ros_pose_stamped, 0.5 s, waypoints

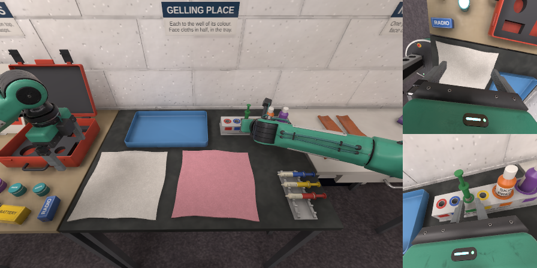R 733 -206 876, 85 0 -53, -2 -100 -3, 27. L 495 394 966, 0 -1 -100, 100 1 0, 110. Base. Head 0 44. Camera 137 1 1386, 72 0 -70, 0 -100 0
right_pose: {position: {x: 0.7335, y: -0.2056, z: 0.8764}, orientation: {x: -0.875, y: 0.015, z: -0.484, w: 0.006}}
right_gripper: {position: 0.0269}
left_pose: {position: {x: 0.4952, y: 0.3938, z: 0.9659}, orientation: {x: 0.703, y: 0.711, z: -0.002, w: 0.002}}
left_gripper: {position: 0.1100}
base: {forward: 0.0000, left: 0.0000, turn_left: 0.000}
head: {pan: 0.001, tilt: 0.770}

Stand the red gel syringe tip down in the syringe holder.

right_pose: {position: {x: 0.6447, y: -0.2497, z: 0.8731}, orientation: {x: -0.916, y: 0.232, z: -0.322, w: 0.065}}
left_pose: {position: {x: 0.4952, y: 0.3936, z: 0.9659}, orientation: {x: 0.703, y: 0.711, z: -0.002, w: 0.002}}
head: {pan: 0.002, tilt: 0.769}
